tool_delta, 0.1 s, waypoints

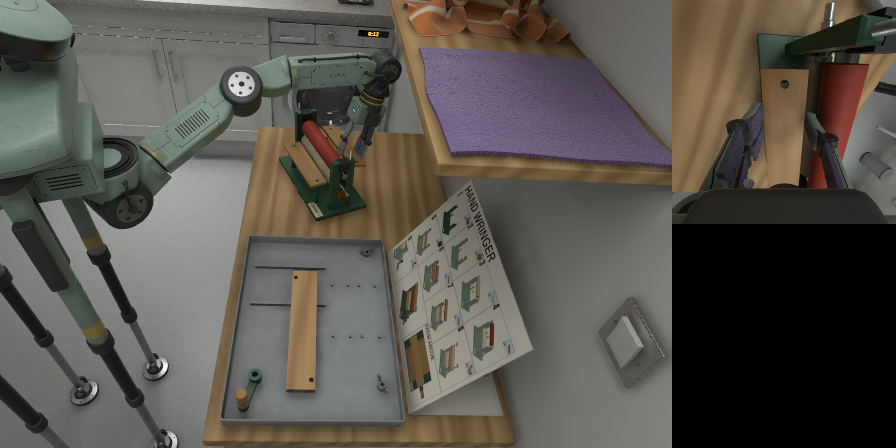R 93 752 1044, -27 96 -12, -86 -29 -41, 49. Base. Camera 890, 5 71 70, 100 -7 0

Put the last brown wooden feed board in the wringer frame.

R501502509500501500491 B500499500
